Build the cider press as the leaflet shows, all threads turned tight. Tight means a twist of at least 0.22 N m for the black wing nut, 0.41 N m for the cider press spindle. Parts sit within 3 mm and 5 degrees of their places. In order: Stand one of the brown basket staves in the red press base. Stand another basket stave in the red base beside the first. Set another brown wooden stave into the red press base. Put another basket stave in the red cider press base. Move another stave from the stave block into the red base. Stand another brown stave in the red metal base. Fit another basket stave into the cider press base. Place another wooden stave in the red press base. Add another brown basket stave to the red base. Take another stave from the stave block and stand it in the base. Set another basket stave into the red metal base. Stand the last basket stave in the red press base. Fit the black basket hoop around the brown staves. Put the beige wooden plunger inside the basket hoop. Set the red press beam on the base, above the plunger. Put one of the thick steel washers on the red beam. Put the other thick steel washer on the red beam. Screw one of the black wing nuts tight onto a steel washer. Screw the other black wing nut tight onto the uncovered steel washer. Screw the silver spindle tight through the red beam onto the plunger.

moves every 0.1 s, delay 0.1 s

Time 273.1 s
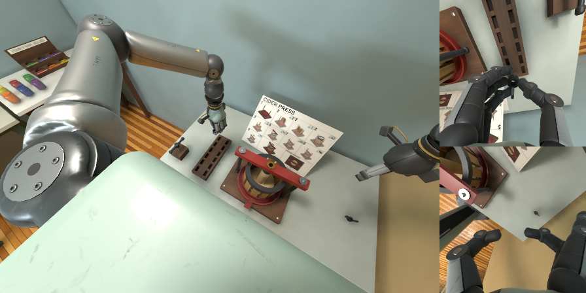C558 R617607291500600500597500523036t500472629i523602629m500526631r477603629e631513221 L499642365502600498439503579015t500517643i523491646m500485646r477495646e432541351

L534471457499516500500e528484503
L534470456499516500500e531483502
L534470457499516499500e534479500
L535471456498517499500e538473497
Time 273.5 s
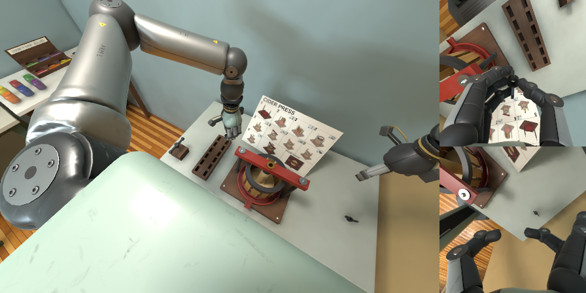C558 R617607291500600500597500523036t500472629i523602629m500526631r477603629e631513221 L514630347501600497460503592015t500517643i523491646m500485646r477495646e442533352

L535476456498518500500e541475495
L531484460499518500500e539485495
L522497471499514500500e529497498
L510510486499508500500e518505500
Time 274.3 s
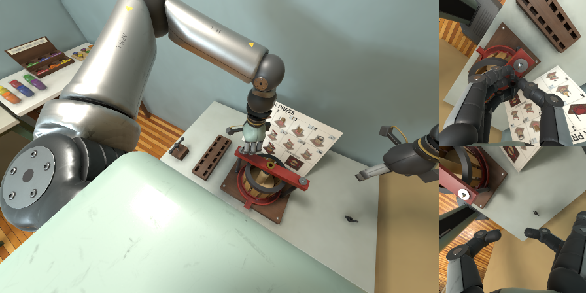C558 R617607291500600500597500523036t500472629i523602629m500526631r477603629e631513221 L530625327500600495491505599015t500517643i523491646m500485646r477495646e464525350

hold
Lt500466480
hold
hold
hold
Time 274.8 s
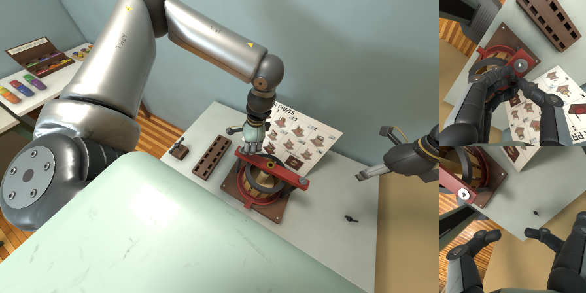C558 R617607291500600500597500523036t500472629i523602629m500526631r477603629e631513221 L530625327500600495490505599015t500517643i523491646m500485646r477495646e464525350

L498500500
hold
hold
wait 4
L492501502
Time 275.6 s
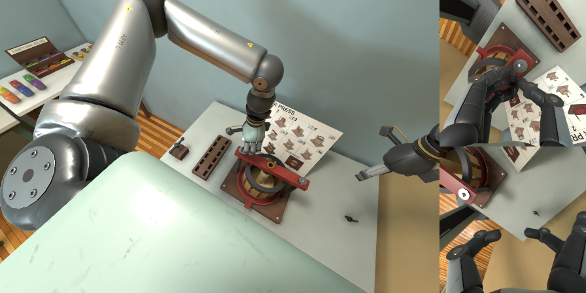C558 R617607291500600500597500523036t500472629i523602629m500526631r477603629e631513221 L530625327500600495490505599015t500517643i523491646m500485646r477495646e464525350

L486504505501500501500
L486505505
L490505504
L495506502
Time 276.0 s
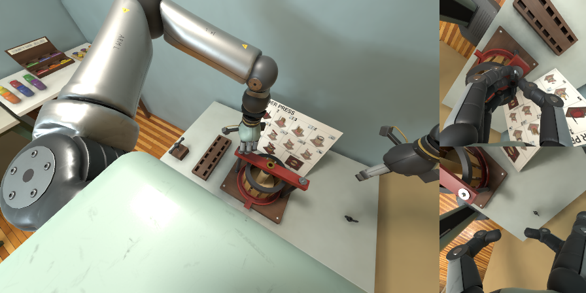C558 R617607291500600500597500523036t500472629i523602629m500526631r477603629e631513221 L526627329500600495490504599015t500517643i523491646m500485646r477495646e461526351

L498506500500502500500
L499503499500511500500
L499501500500523500500t500467481i500522488r500522487
L499501500500537500500
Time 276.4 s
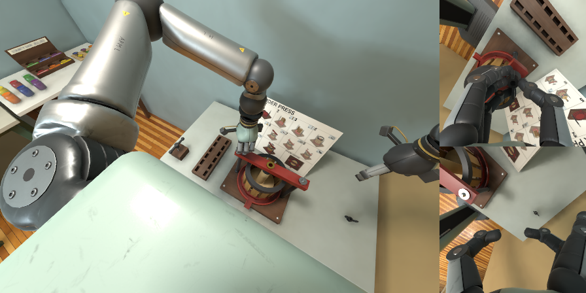C558 R617607291500600500597500523036t500472629i523602629m500526631r477603629e631513221 L525629330499600495497505600015t500517643i523491646m500485646r477495646e460527351

L499500500500548500500e511490496
L499500500501553500500
L500500500501554500500
L500500500500554500500i500523488r500521489
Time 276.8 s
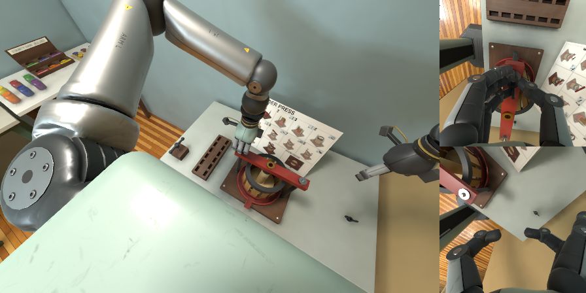C558 R617607291500600500597500523036t500472629i523602629m500526631r477603629e631513221 L525629330496600496558505582015t500517643i523491646m500485646r477496646e463524350

L500500500500554500500e510489495
L500500500500553499500
L500500500500554499500
L500500500500554500500e508490495
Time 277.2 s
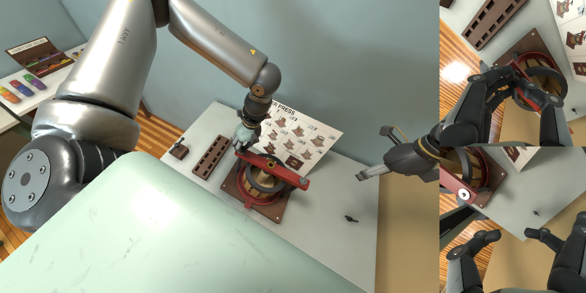C558 R617607291500600500597500523036t500472629i523602629m500526631r477603629e631513221 L525629330494600499599506515015t500517643i523490646m500485646r477496646e467519348

L500500499500552500500
L500500499500542499500
L500500499500531499500
L500498499500517500500
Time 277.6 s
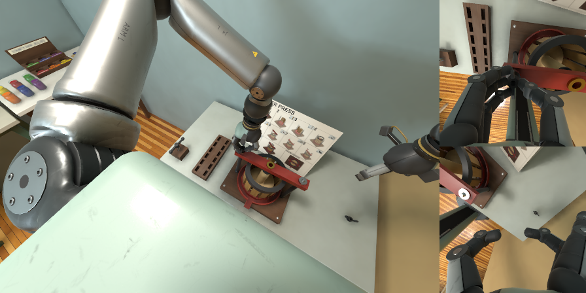C558 R617607291500600500597500523036t500472629i523602629m500526631r477603629e631513221 L525629330495600503583506445015t500517643i523490646m500485646r477496646e469515346

L500496499
hold
hold
hold
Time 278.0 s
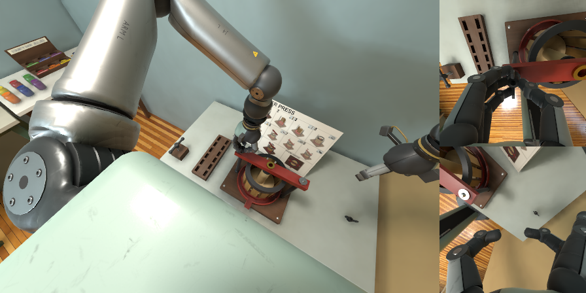C558 R617607291500600500597500523036t500472629i523602629m500526631r477603629e631513221 L525629330495600503574506433015t500518643i523491646m500485646r477496646e470515345

L499498500t500482492i500513494m500510496r500511495
L499499500t500499500i500501500m500501500r500501500
L498499500499500499500t500501500i500499500m500499500r500499500
L497499501
L497499501499500499500t500500499i500499499m500499499r500499499e496498500
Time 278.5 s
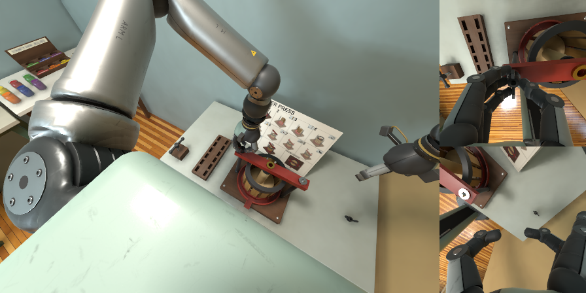C558 R617607291500600500597500523036t500472629i523602629m500526631r477603629e631513221 L525629330496600502574505433019t500520644i523489647m500484646r477494647e469515346

L496499501i500499500m500499500
L496498501500500498500t500503499i500495500m500495500r500495500
L496498501499500498500t500508500i500488501m500491501r500488501
L495498502t500513500i500484500m500488501r500481501
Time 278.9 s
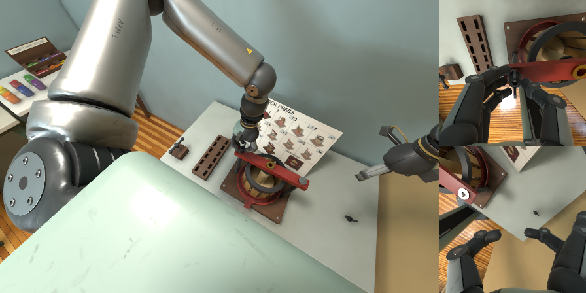C558 R617607291500600500597500523036t500472629i523602629m500526631r477603629e631513221 L524628331498600502574503433025t500524644i523487646m500481646r477492646e466514346

L496499501499500499500t500517500i500484500m500488501r500479500
L497499500t500510501r500485500
L497499499500500499500t500503501m500497500
L492498495500500499500t500498501i500498500
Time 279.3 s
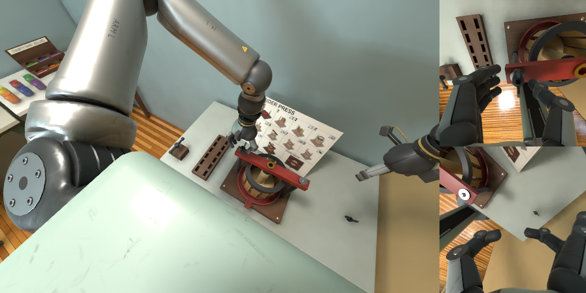C558 R617607291500600500597500523036t500472629i523602629m500526631r477603629e631513221 L523628331499600500574501433051t500538645i523470647m500469647r477471647e464514346

L485499491t500496500
L478500497t500496500
L475500507e470512507
L481500518
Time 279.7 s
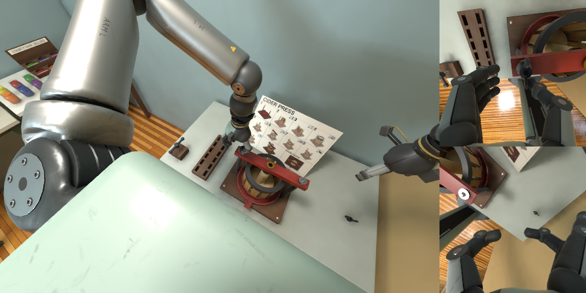C558 R617607291500600500597500523036t500472629i523602629m500526631r477603629e631513221 L516628331500600500574500433049t500535645i523469647m500469647r477470647e458514347

L490500525t500497500
L505500525t500496499
L518500520500499500500t500496499
L524500505500493500500t500496499
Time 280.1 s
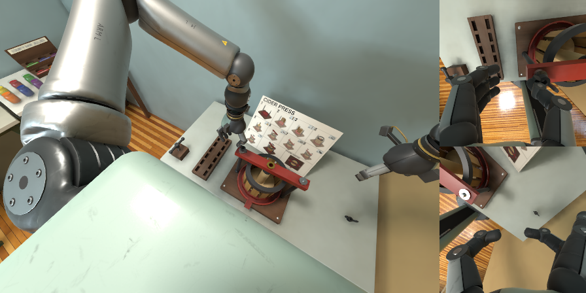C558 R617607291500600500597500523036t500472629i523602629m500526631r477603629e632513221 L515628340500600500574500433047t500533645i523469647m500469647r477469647e452518348

L524499490500487500500t500498500
L516499477501484500500
L506500468500482500500t500502501
L491500468500481500500t500503501
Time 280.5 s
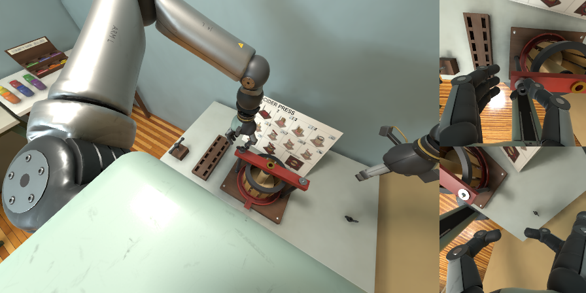C558 R617607291500600500597500523036t500472629i523602629m500526631r477603629e631513221 L523628335500600500586500449042t500529644i523469647m500469647r477469647e459519348

L479500473500481500500t500504501
L472500485500481499500e480501501
L470500499500481500500
L476500511499481500500
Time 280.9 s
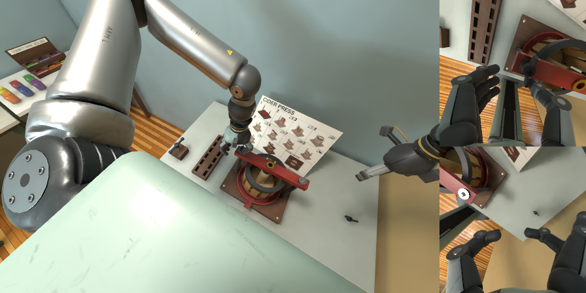C558 R617607291500600500597500523036t500472629i523602629m500526631r477603629e631513221 L515628327500600500597500476048t500534646i523469647m500469647r477469647e456520349

L488500519499481500500
L503500521500481500500t500498499
L516500517500481501500t500498499
L525500504500481500500t500499499
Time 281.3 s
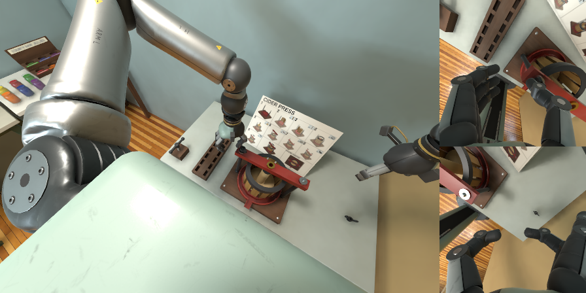C558 R617607291500600500597500523036t500472629i523602629m500526631r477603629e632513221 L513629334500600500600500503046t500532645i523469647m500469647r477469647e449522350

L528500491500481500500
L523499477500481500500
L513499469500481500500t500502501e525499498
L498500467500481500500
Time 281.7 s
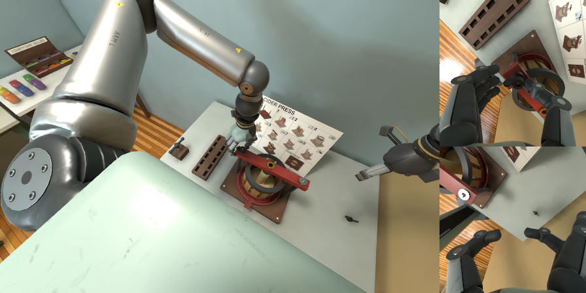C558 R617607291500600500597500523036t500472629i523602629m500526631r477603629e631513221 L523629329500600500595500532044t500531644i523469647m500469647r477469647e459523350

L486499471500481500500
L477500482500481500500
L474500497500481500500
L480500511499481500500
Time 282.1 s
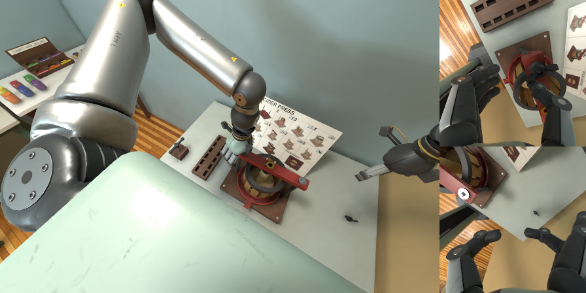C558 R617607291500600500597500523036t500472629i523602629m500526631r477603629e631513221 L517629319500600500582500557048t500535645i523469647m500469647r477469647e460523350

L489500520500481500500
L504500523500481500500t500498500
L518500520500481500500t500499500
L528500509500481500500e525500499
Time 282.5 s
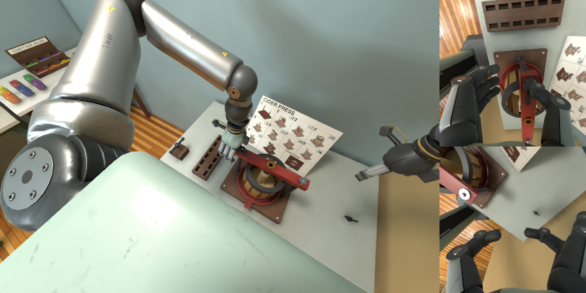C558 R617607291500600500597500523036t500472629i523602629m500526631r477603629e632513221 L516629327500600500562500578044t500531645i523469647m500469647r477469647e453525351

L532500496500481500500e535495496
L527500483500481500500t500502500e534496495
L518499473500481500500
L504499470500482500500
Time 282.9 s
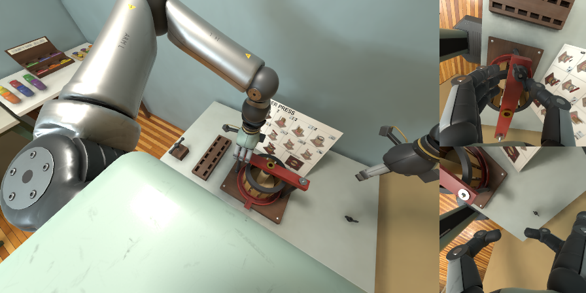C558 R617607291500600500597500523036t500472629i523602629m500526631r477603629e631513221 L527629324500600500537500593046t500533645i523469647m500469647r477469647e465524349

L491499473500481500500t500500499
L481500485500481500500
L476500498499481500500t500498499
L480500512499482500500
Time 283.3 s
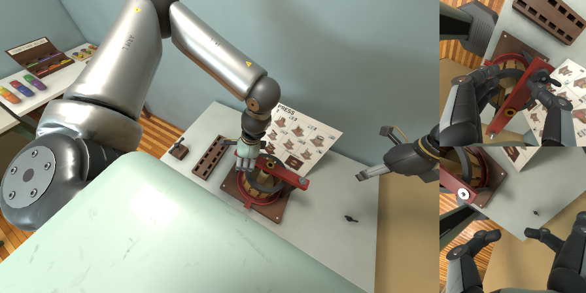C558 R617607291500600500597500523036t500472629i523602629m500526631r477603629e631513221 L524629316500600500510500600047t500534645i523469647m500469647r477469647e468525350

L487501523500484500500t500498500
L500501527500489500500
L511500525e501499500
L521500514t500502501
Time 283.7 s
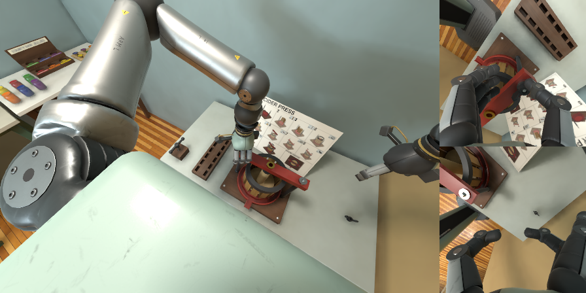C558 R617607291500600500597500523036t500472629i523602629m500526631r477603629e631513221 L521630325500600500490500600044t500530644i523469647m500469647r477469647e460527351

L526500503
L520499495t500502501
L510499492
L502499495t500501500
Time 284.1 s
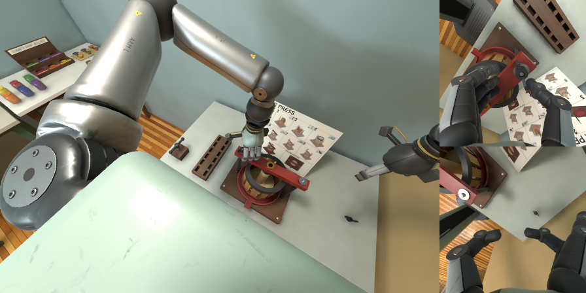C558 R617607291500600500597500523036t500472629i523602629m500526631r477603629e631513221 L530630326499600500490500600047t500533645i523469647m500469647r477469647e467527350

L499499500
Lt500499500
hold
hold
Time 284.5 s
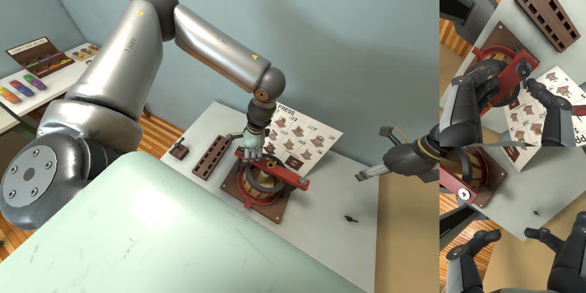C558 R617607291500600500597500523036t500472629i523602629m500526631r477603629e631513221 L530630326500600500491500600047t500534645i523469647m500469647r477469647e468527350

hold
L493500503500495500500
L488500506500491500500
L486500508500489499500
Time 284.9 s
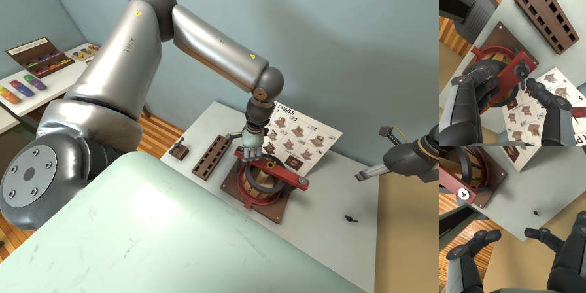C558 R617607291500600500597500523036t500472629i523602629m500526631r477603629e631513221 L529630327499600500486500599046t500533645i523469647m500469647r477469647e467527350

L487501507501490499500t500498500i500502500m500502500r500502500
L492501504500494500500t500494500i500505500m500505500r500505500
L497500501500498500500
Lt500494500i500505500m500505500r500505500
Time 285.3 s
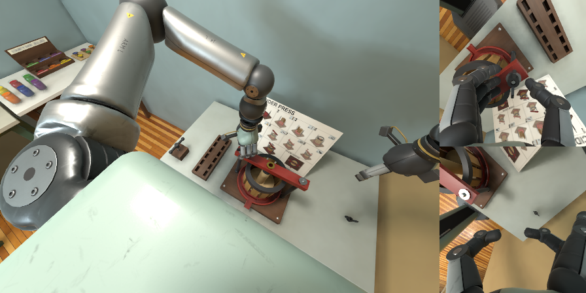C558 R617607291500600500597500523036t500472629i523602629m500526631r477603629e631513221 L525631330500600500475500597041t500530645i523472647m500472647r477472647e462528351

L500499499t500494500i500505500m500505500r500505500
Lt500494500i500505500m500505500r500505500
Lt500494500i500505500m500505500r500505500
Lt500494500i500505500m500505500r500505500
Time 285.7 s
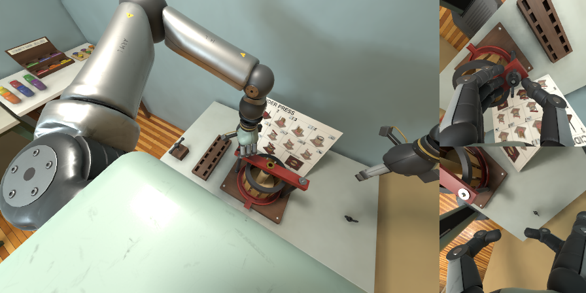C558 R617607291500600500597500523036t500472629i523602629m500526631r477603629e631513221 L525631330500600500474500597029t500524645i523477647m500477647r477478647e461528351

Lt500494500i500505500m500505500r500505500
Lt500494500i500505500m500505500r500505500
Lt500499500i500505500m500505500r500505500
Li500505500m500501500r500505500
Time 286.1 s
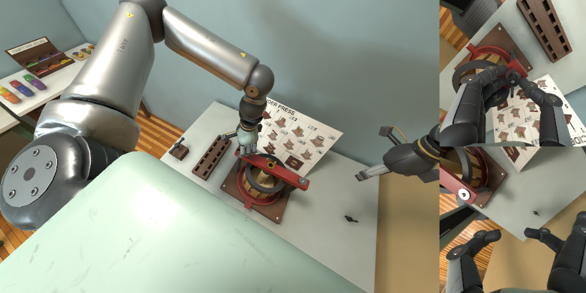C558 R617607291500600500597500523036t500472629i523602629m500526631r477603629e631513221 L525631330500600500474500597019t500519646i523483647m500482647r477483647e461528351

Li500505500r500505500
Li500505500r500505500
Li500505500r500505500
Lt500499499i500505500r500505500
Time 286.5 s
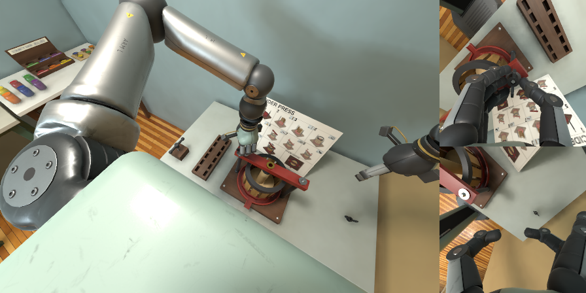C558 R617607291500600500597500523036t500472629i523602629m500526631r477603629e631513221 L525631330500600500474500597020t500520646i523489647m500482647r477489647e461528351

Li500505500r500505500
Li500505500r500502500
Lt500483493i500507496m500508497r500507496
Lt500469484i500514492m500516493r500515492
L498499500500501500500t500460475i500520489m500521491r500520489
L498499499500508500500t500462476i500520489
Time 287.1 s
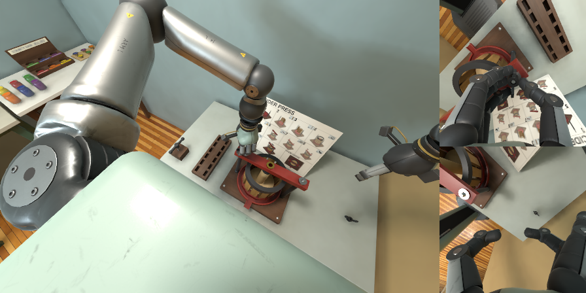C558 R617607291500600500597500523036t500472629i523602629m500526631r477603629e631513221 L525631330500600500474500597016t500518645i523493646m500484646r477493646e461528351

L498499499500517500500t500465479i500519490m500519492r500519490
L498498498501527500500m500520492e505493497
L498498499501535500500t500464477i500522488m500521491
L497499499501538500500
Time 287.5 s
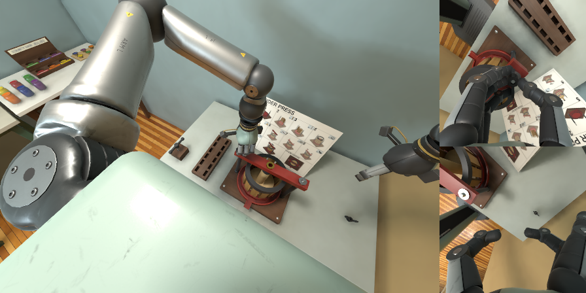C558 R617607291500600500597500523036t500472629i523602629m500526631r477603629e631513221 L525631330500600500497500600015t500517644i523491646m500484646r477494646e462527351

L497498499501539500500
L497498500501539500500e502493498
L497499500500539500500
L497498500500540500500
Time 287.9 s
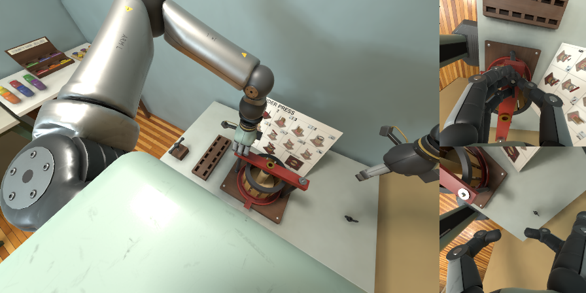C558 R617607291500600500597500523036t500472629i523602629m500526631r477603629e631513221 L525631329500600500552500586015t500517644i523491646m500484646r477495646e462524350

L497498500501540500500
L497499501501539499500i500525487r500515492e502492497
L498499501501538499500t500464478i500527486r500512493
L498499502501532499500
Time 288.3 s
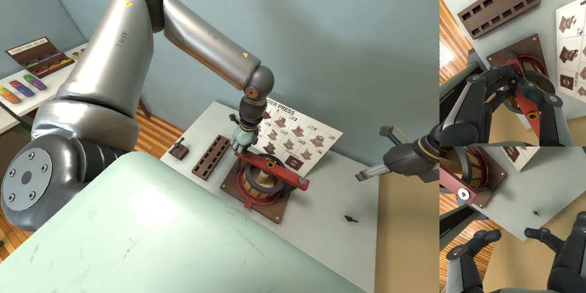C558 R617607291500600500597500523036t500472629i523602629m500526631r477603629e631513221 L525631329500600500590500543014t500517644i523488647m500485646r477498644e463522349

L498499502500524500500i500530484r500508496
L498499502500513500500i500532483r500506497
Li500534482r500504499
L498500503500503499500
